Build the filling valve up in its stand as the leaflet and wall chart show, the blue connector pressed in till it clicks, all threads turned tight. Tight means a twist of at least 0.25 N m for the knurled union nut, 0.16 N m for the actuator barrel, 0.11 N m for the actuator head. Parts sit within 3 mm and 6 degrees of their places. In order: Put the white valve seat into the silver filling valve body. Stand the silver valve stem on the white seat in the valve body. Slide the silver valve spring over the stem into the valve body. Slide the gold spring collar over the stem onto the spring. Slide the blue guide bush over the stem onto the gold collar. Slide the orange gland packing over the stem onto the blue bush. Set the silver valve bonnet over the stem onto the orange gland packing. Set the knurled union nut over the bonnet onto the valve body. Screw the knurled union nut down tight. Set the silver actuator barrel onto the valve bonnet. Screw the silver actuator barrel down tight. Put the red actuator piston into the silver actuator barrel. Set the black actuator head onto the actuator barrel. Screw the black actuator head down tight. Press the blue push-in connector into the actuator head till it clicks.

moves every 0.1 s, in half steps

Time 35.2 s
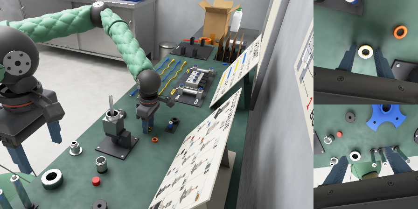C534 R443590335500600500469500405079e350538249 L496649428500600500459500409030e433562534

L498498502500500500470
hold
L498494502
L498474502
L498446502e498478492
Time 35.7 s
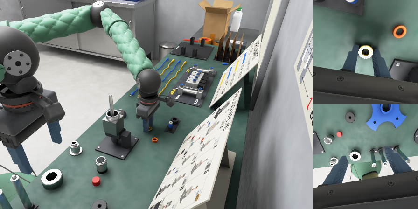C534 R443590335500600500469500405079e350538249 L496649428500600500459500409030e433561534

L496414500
L492396496
L486392493e492458490
L481390489e491454486
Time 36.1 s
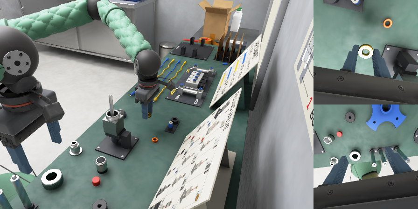C534 R443590335500600500469500405079e350538249 L494628427500600500459500409030e430551535

L473390481e491456484
L463398476e493462482
L450402468e493458478
L444410463e493458474
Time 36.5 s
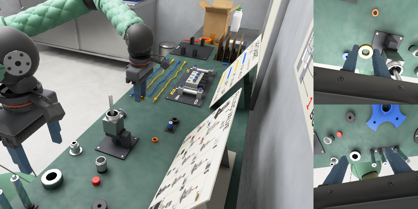C534 R443590335500600500469500405079e350538249 L487607422500600500459500409030e426540533

L436418457e494462470
L432428453e496466468
L432446453e498472468
L434466455e500480468
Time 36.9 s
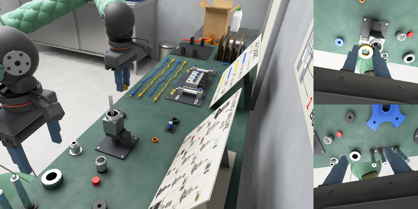C534 R443590335500600500469500405079e350538249 L473592412500600500459500409030e424530529

L448494467
L467512480
L484512493
hold
